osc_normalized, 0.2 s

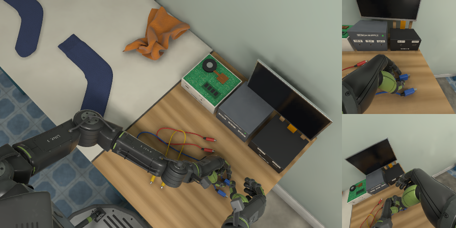R 494 -215 236, 38 67 -63, 78 -60 -17, 26, tips 15 26 124, 21 67 125, 4 67 126, -12 68 122, -28 70 109. L 527 -170 17, 12 -63 -76, -98 -19 0, 7, tips 15 -31 123, 16 -63 124, 6 -43 74, -10 -40 66, -22 -39 59. Base. Camera 215 -218 1294, 26 25 -93, 70 -71 0

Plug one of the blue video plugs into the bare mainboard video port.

[0.000, 0.000, 0.000, 0.000, 0.000, 0.000, 0.46, 0.000, 0.000, 0.000, 0.000, 0.000, 0.000, 0.000, 0.000, 0.000, 0.000, 0.000, 0.000, 0.000, 0.000, 0.000, -0.002, 0.003, -0.018, 0.000, 0.000, 0.000, 0.75, 0.000, 0.000, 0.000, 0.000, 0.000, 0.000, 0.000, 0.000, 0.000, 0.000, 0.000, 0.000, 0.000, 0.000, 0.000, 0.000, 0.000, 0.000]
